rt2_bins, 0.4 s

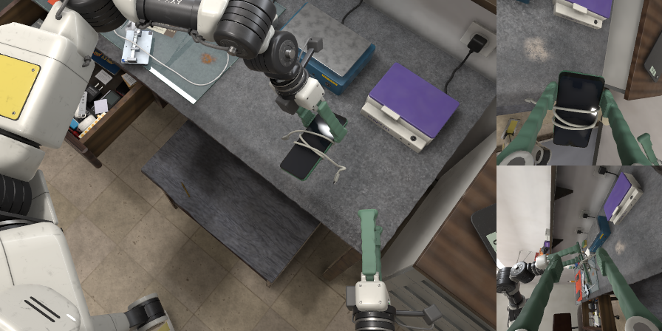R 673 5 572, 49 85 -19, 20 -32 -92, 60. L 707 243 515, 36 -35 -87, 33 -82 47, 75. Camera 406 -79 1416, 12 32 -94, 91 -41 -2

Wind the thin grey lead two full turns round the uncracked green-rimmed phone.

0 128 128 128 128 128 128 132 132 135 116 167 130 60 120
